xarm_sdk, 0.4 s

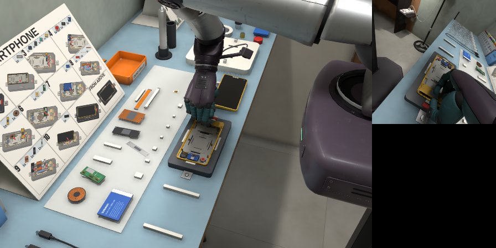R 380 -172 16, -12 0 -99, -2 100 0, 2, tips 18 34 106, 18 59 107, 7 43 74, -10 40 66, -22 40 59. Camera 189 556 674, 25 -71 -66, -94 -34 1
arm.set_servo_cartesian([380.0, -171.7, 16.3, 179.8, -6.9, -178.6])
arm.set_gripper_position(15)
arm.move_thumb(17.6, 34.4, 106.1)
arm.move_index(18.3, 59.1, 107.4)
arm.move_middle(6.6, 43.2, 73.7)
arm.move_ring(-9.9, 40.2, 66.0)
arm.move_little(-21.6, 39.6, 59.3)

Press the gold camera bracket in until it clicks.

arm.set_servo_cartesian([380.3, -171.3, 14.0, 179.8, -7.0, -179.5])
arm.set_gripper_position(17)
arm.move_thumb(17.6, 34.5, 106.1)
arm.move_index(18.2, 58.9, 107.5)
arm.move_middle(6.6, 43.2, 73.9)
arm.move_ring(-10.0, 40.2, 66.2)
arm.move_little(-21.4, 39.6, 58.8)
